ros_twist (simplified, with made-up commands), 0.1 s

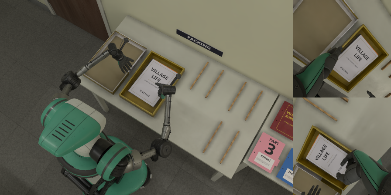R 582 -58 934, 8 87 -49, 11 -50 -86, 14, tips 15 26 124, 15 68 125, 6 43 74, -10 40 66, -21 39 59. L 584 132 935, 4 -88 -48, -14 -48 87, 30, tips 56 -104 75, 27 -145 95, 5 -154 102, -18 -145 98, -40 -122 85. Base. Camera 34 -567 2639, 24 28 -93, 63 -78 -7

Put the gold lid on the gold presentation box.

right_twist: {linear: {x: 0.000, y: 0.000, z: 0.000}, angular: {x: 0.00, y: 0.00, z: 0.00}}
right_gripper: {position: 0.015}
right_thumb: {thumb_x: 0.000, thumb_y: 0.000, thumb_z: 0.000}
right_index: {index_x: 0.000, index_y: 0.000, index_z: 0.000}
right_middle: {middle_x: 0.000, middle_y: 0.000, middle_z: 0.000}
right_ring: {ring_x: 0.000, ring_y: 0.000, ring_z: 0.000}
right_little: {little_x: 0.000, little_y: 0.000, little_z: 0.000}
left_twist: {linear: {x: 0.000, y: 0.000, z: 0.000}, angular: {x: 0.00, y: 0.00, z: 0.00}}
left_gripper: {position: 0.030}
left_thumb: {thumb_x: 0.000, thumb_y: 0.000, thumb_z: 0.000}
left_index: {index_x: 0.000, index_y: 0.000, index_z: 0.000}
left_middle: {middle_x: 0.000, middle_y: 0.000, middle_z: 0.000}
left_ring: {ring_x: 0.000, ring_y: 0.000, ring_z: 0.000}
left_little: {little_x: 0.000, little_y: 0.000, little_z: 0.000}
cmd_vel: {linear: {x: 0.000, y: 0.012}, angular: {z: 0.01}}
